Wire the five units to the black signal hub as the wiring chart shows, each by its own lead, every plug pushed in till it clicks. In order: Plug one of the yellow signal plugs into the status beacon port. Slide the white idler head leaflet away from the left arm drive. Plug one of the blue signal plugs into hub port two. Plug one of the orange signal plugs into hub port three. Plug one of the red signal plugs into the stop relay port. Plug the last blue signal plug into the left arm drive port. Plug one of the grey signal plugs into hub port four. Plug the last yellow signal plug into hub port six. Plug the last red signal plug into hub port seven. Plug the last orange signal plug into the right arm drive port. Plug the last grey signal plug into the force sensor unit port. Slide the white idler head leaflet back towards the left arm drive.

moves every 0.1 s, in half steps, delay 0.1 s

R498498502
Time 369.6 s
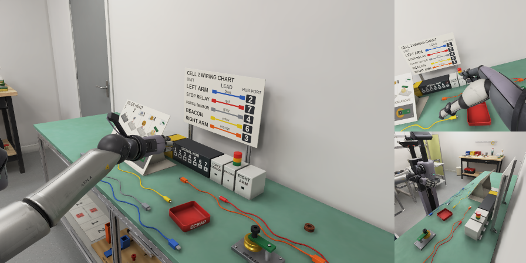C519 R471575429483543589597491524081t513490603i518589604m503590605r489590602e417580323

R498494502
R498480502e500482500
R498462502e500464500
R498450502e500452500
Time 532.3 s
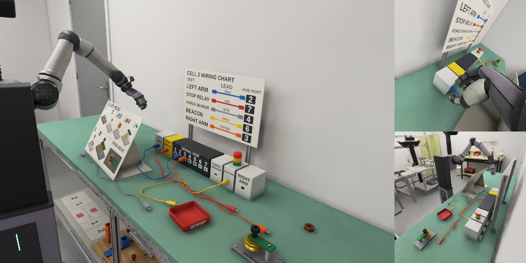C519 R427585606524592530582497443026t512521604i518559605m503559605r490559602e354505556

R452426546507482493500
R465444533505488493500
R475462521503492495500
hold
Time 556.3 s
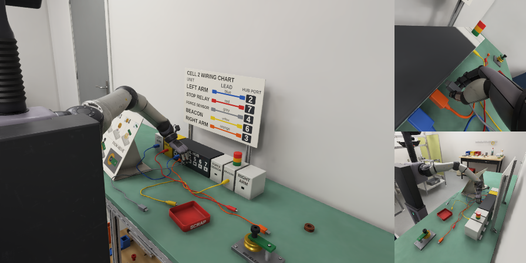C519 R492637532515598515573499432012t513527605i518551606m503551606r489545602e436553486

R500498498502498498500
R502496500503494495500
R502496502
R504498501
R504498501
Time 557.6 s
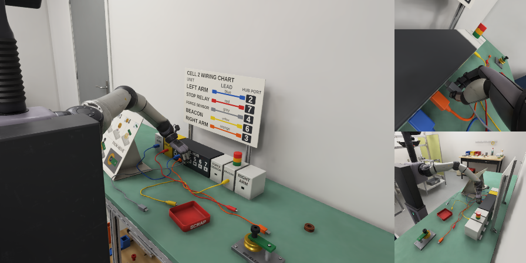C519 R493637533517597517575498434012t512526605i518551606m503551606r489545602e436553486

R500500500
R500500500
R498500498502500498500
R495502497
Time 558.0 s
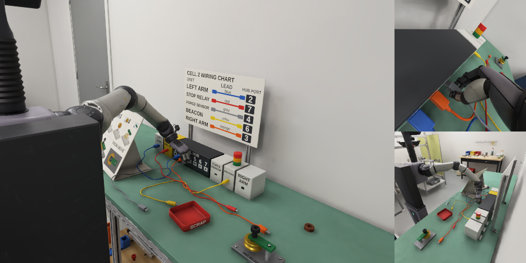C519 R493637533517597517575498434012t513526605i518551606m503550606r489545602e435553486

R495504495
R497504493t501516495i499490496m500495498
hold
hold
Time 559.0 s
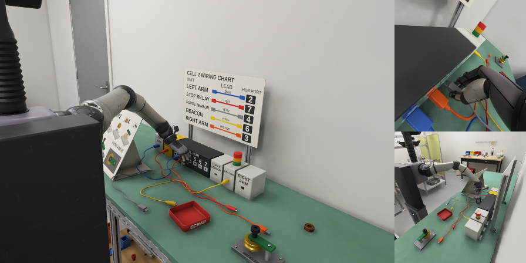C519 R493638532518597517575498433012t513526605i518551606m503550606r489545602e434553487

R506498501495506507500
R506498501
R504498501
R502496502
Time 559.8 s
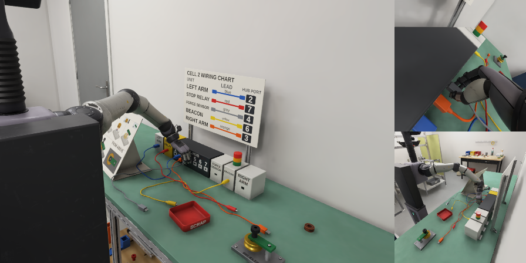C519 R494638533515598514573499431012t512526605i518550606m503550606r489545602e438556486

R507498505m501493497
R498498498
Ri500487495
hold
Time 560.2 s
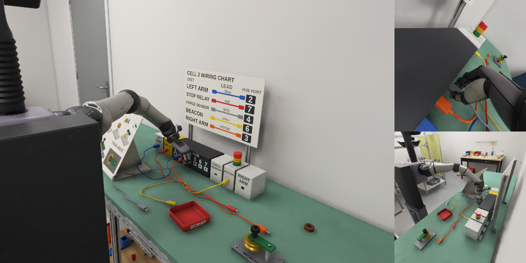C519 R494638533515598514573499431012t512526605i517550606m504550606r489546602e438556486

hold
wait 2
R500498500t503524491i499486495r500498499
R502498502t503528489i499484494m500491497
R505498505t503529487i499483493m500491496r501497499
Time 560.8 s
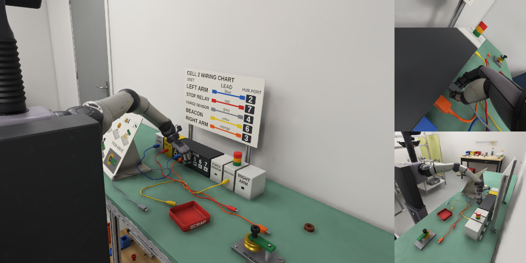C519 R494638533515598514573499431012t512526605i518550606m504550606r489545602e438556486

R507498507
R508498509
R510500510
R511500514
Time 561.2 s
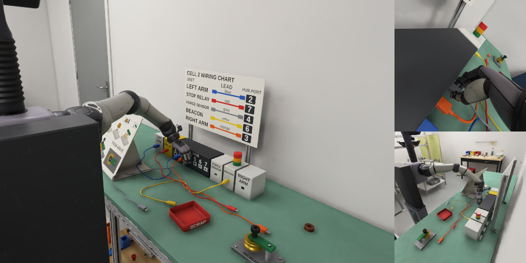C519 R495637533515598514573499431011t511526605i519550606m503550606r490546602e439558486

R511500514
R511498516
R511500514
R513500514
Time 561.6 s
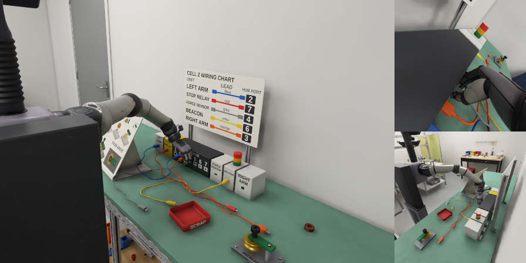C519 R496637535515598514572499431011t509527605i519550606m503551606r490546602e441561486

R513500516
R515500515
R503502504500500500500
hold
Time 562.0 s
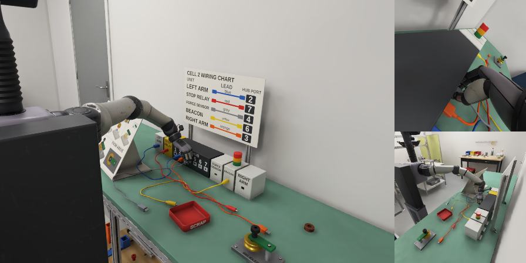C519 R496637535514598513572499431011t508526605i519550606m503551606r489546602e441562485

hold
R503500504502498498500
hold
hold
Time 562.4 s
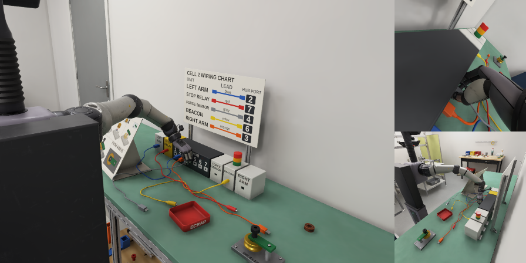C519 R496637535515598513572499431011t509526605i519550606m503550606r490546602e441561486

R503500504502498500500
R500498500
R495498497
R493498495
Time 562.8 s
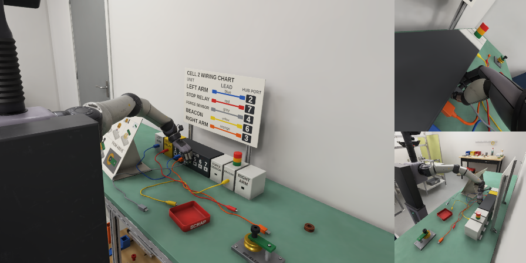C519 R496637535515598514572499431011t509526605i519550606m503550606r490546602e440559486

R493498493
R493496493
Rt503527490i497484494r500497499
R495496493t503529488i497483493
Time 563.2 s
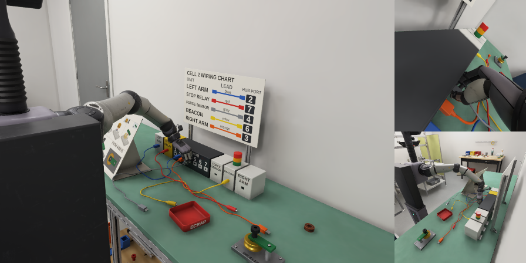C519 R495637534515598514573499431011t511526605i519550606m503550606r490545602e439558486

hold
hold
R497496496500500500500
Rt501529488i500481492
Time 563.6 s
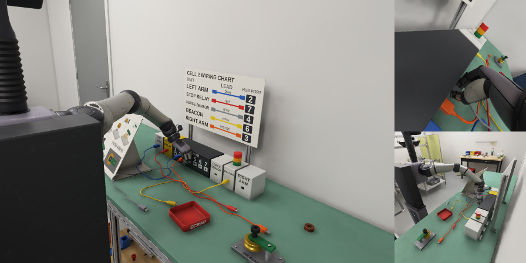C519 R495637535515598515573499432011t511527605i517551606m503550606r490545602e439557486

hold
hold
Rt505529488i496482493m500490496r500497499
hold
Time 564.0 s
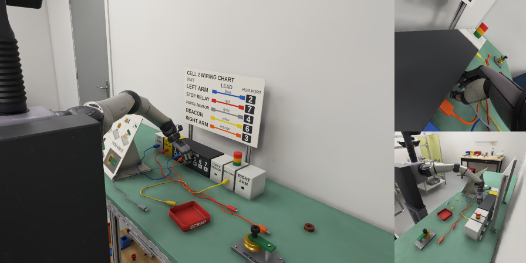C519 R495637534515598514573499431011t511526605i521550606m503550606r490546602e439557486

hold
R497498496
R499498496
hold
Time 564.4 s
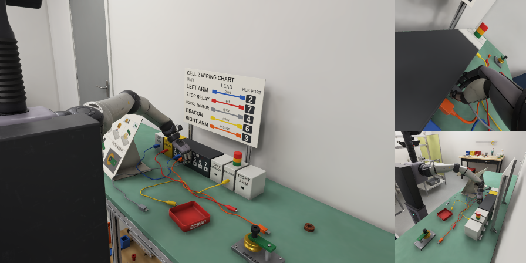C519 R495637534515598515573499432011t512526605i519551607m503550606r489544602e439557486

hold
Rt502520493i498488495m501494497
Rt500505499i499497499m500498499r500499500
Rt500499500i500501500m500501500r500501500
Rt500498500i501502500m500503500r500503500
Rt500497500i501504500m500504500r500504500
Rt500496499i500506499m500505499r500508500
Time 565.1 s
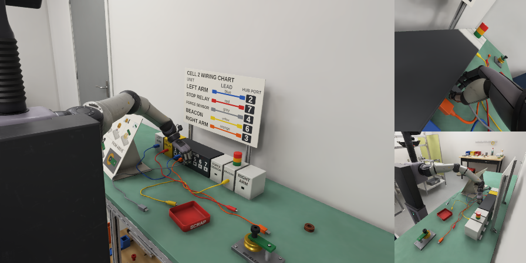C519 R495637534515598515573499431017t512523606i520553606m503552606r489547602e439557486

Ri499505499m500504500r500508500
Rt501499499i498502499r500508500
Rt501501500
Ri499499500
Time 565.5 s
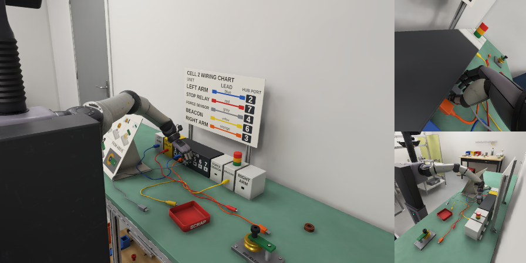C519 R495637534515598515573499431023t512521605i518557605m503556606r489556602e439557486

Rt500502500
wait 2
R495488497t500498500i500502500m500503500r500503500
R495476493
R493458493r500502500
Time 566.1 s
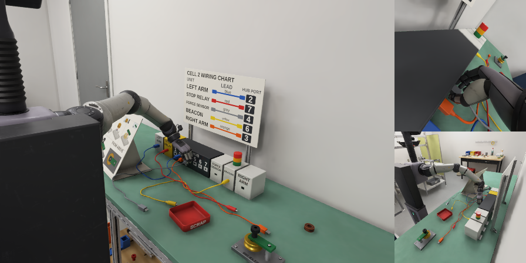C519 R495636534515598515573499431023t512522605i518557605m503558606r489558602e438556486

R492444491500502500500
R493438487504506497500
R496442476506510499500
R495456462512518498500
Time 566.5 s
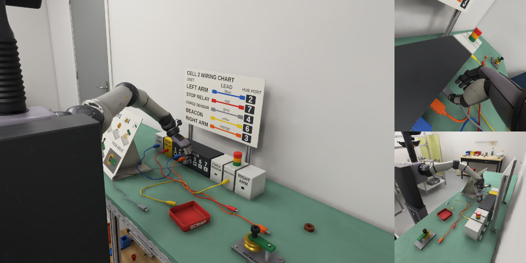C519 R494627533516598516572500430026t512520605i518558605m503559606r489559602e436546485

R497472450518526499500
R496486438522532498500
R495494432524536499500
R495496430524538499500
